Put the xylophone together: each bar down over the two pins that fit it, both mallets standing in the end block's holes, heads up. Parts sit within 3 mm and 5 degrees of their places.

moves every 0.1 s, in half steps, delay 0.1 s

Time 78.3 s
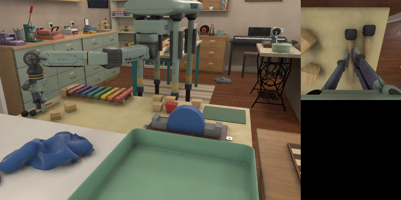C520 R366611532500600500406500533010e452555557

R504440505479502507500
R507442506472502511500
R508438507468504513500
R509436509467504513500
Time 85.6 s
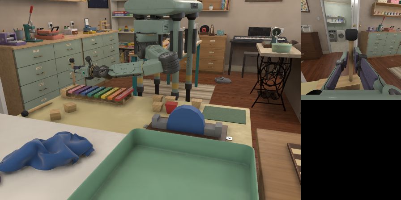C520 R386583610413505548548500588017e523561551

hold
hold
hold
R510500493
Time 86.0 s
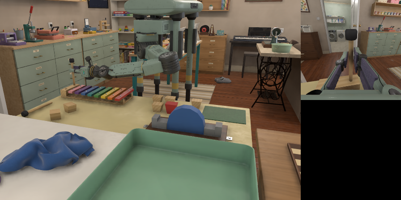C520 R386583610413505548548500588017e523561551

R523498487
R537498480
R545498473
R537500461497494495500
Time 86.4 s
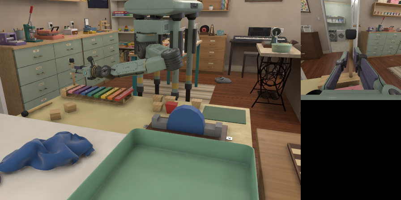C520 R390583607413505548548500588017e528556553

R521502455495488489500
R500502458492480484500
R485504463491474480503
R476506463492472477500
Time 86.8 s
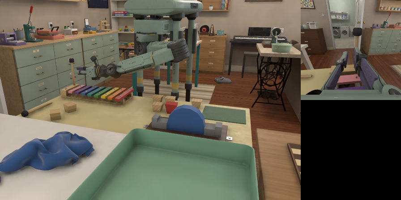C520 R395583599409512540541500591017e535547556

R474508459492472477500e497552495
R474508459493470475500e482548489
R474506459495470476500
R475504456495470476500
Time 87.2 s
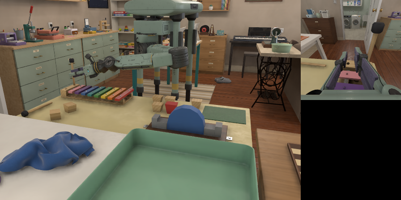C520 R390584591407530520521500598020e534556555

R475508456497470475500
R474506459499470474500e443474478
R475504461500470476503e438460480
R474504459502470475500
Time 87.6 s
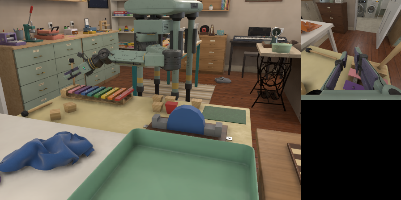C520 R385586582412547500500499600020e525556551

R474506459502470475500
R474506459503470474500
R475506461506472475500
R477506460506472475500
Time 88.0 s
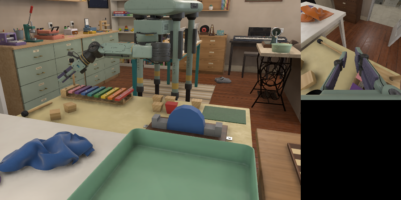C520 R380587573424562483479500598023e510546548

R477506460507472477500
R476506463509470476503
R475506461509470476500
R476504463510472478500
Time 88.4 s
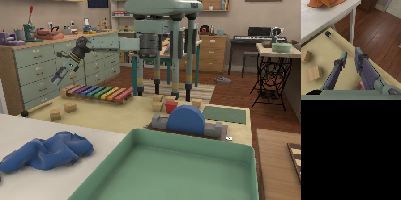C520 R375588564441576473459499591024e496539549

R477506460512472479500
R477506460515470480500
R476506463515470480500
R475504461515472480500
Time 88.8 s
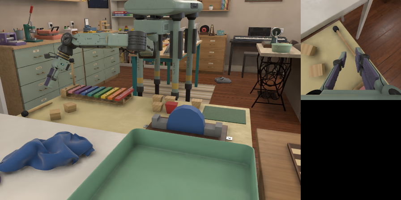C520 R370590556459586471441499580026e482535550

R475504461516472482503
R475506461517472483500
R476506463517470485500
R476506463517470485500
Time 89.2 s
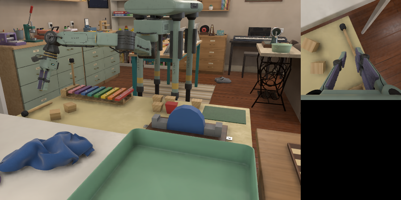C520 R364590548478594475425500566026e468535554

R477504464520472486500
R479506470520472486500
R484506474521472488500
R486506480522472490500
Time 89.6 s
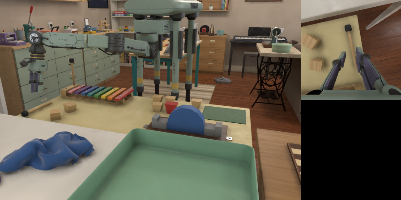C520 R360592540492599487413500549029e454538559

R488510484518474492500
R485532476511482495500
R479556470504492498500
R485560476
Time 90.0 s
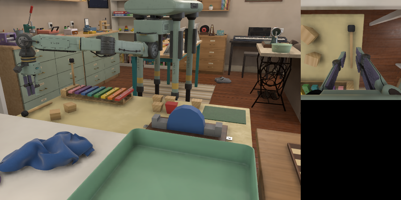C520 R357595536500600500406500533029e442543565

R491548491
R498524496
hold
R499500498
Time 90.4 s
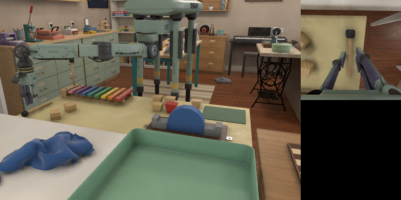C520 R355605533500600500405500532029e439548567

R500500500
hold
hold
hold
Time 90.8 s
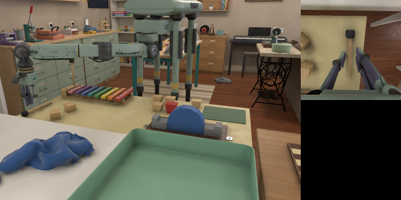C520 R355605533500600500405500532029e439548567

hold
R502514499
R504528498502502499500
R504536498
R501532502
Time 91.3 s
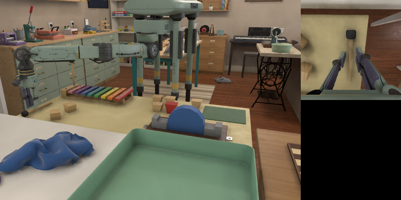C520 R355609533500600500405500533029e439550566

R501524502
R500516500500500500471
R500510500
hold
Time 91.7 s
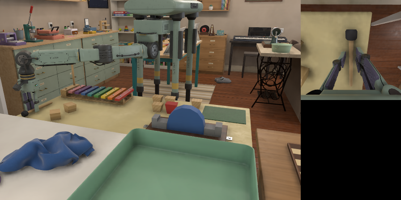C520 R355613533500600500406500533025e440552566

hold
hold
hold
R498476501
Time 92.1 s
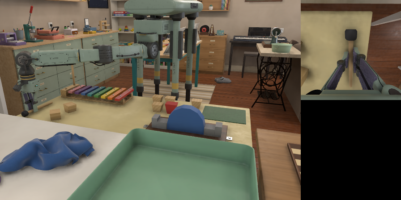C520 R355614533500600500406500533011e440553566

R499450503498502501500
R503432505491508504500
R506430508484514508500
R508426512478518510500
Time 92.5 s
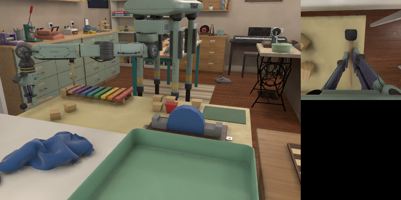C520 R356603534498600496407500536010e441548565

R508420516476522511500
R510422522475524512500
R513424527475524514500
R517432536476524515500
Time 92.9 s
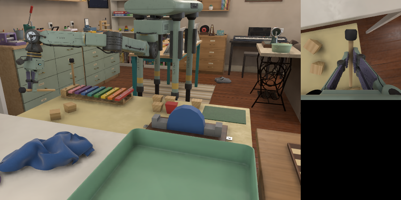C520 R357587538487597478414500551010e453536560

R519444540479526516500
R515460537479528516500
R510476526482528517500
R508484523483528517500
